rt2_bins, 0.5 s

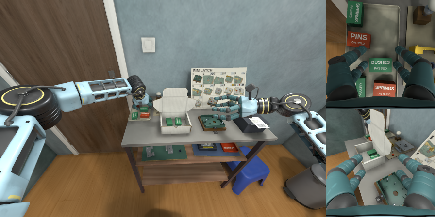R 551 -176 143, 31 89 -34, 95 -32 1, 69, tips 19 -43 131, 19 42 131, -19 43 131, -19 -42 131. L 670 200 31, 51 8 -86, 21 -98 4, 55, tips 19 35 131, 19 -35 131, -19 -35 131, -19 35 131. Base. Camera 140 10 429, 79 10 -61, 13 -99 0

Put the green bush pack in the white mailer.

0 128 128 128 128 128 128 97 128 128 128 128 128 128 128 128 128 128 128 128 128 128 128 128 128 128 162 128 122 128 128 136 128 128 136 128 128 120 128 128 128 128
